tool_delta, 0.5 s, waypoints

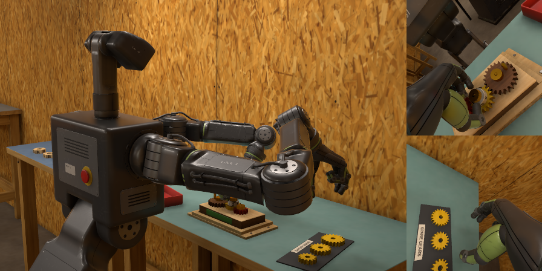R 317 411 1319, 3 100 1, 93 -4 37, 67, tips 15 6 124, 24 88 125, 6 88 125, -10 40 66, -21 39 59. L 95 526 1579, 0 100 -2, 88 1 47, 18, tips 17 -24 106, 17 -69 107, 6 -44 74, -10 -40 66, -21 -39 60. Base. Camera 1453, 0 20 98, 100 0 0

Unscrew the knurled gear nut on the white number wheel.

R501500500500500500499t500500500i500500500m500500500r500500500l499500500 L501501501500501505495t500495500i500504500m500500500r500500499l500500500 B500500500
